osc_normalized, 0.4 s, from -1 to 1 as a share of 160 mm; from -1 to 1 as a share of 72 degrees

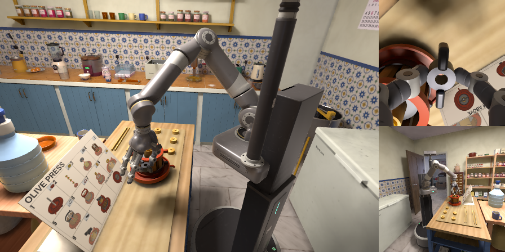R 262 461 183, 0 3 -100, -13 99 3, 31, tips 0 -29 175, 30 98 175, 0 25 177, -30 96 176. Base. Camera -356 738 758, 66 -56 -49, -63 -77 3

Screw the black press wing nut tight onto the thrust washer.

[0.440, -0.302, 0.273, -0.003, 0.002, 0.040, 0.79, 0.000, 0.000, 0.000, 0.000, 0.000, 0.000, 0.000, 0.000, 0.000, 0.000, 0.000, 0.000, 0.000, 0.000, 0.000]
